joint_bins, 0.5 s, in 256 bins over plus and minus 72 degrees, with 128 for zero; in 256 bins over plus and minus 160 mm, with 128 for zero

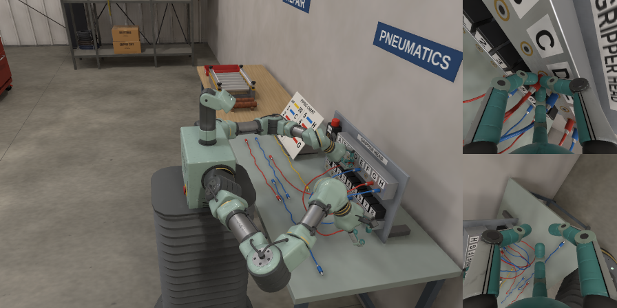R joints 145 85 -119 124 -124 94 11, 449 -432 328, 61 0 -79, -79 0 -61, 32, tips 0 -24 146, 21 12 147, -20 12 147. L joints 83 20 -76 94 65 -101 -78, 695 64 257, 80 1 -60, 60 1 80, 8, tips 0 8 142, 13 -5 143, -13 -6 143. Torso joints 406. Base. Camera -152 -1137 1112, 20 83 -52, 98 -21 4

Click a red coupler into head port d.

128 128 128 127 128 127 128 56 128 128 128 128 128 128 128 128 128 128 127 128 123 127 132 124 7 128 128 128 128 128 128 128 128 128 128 128 128 128
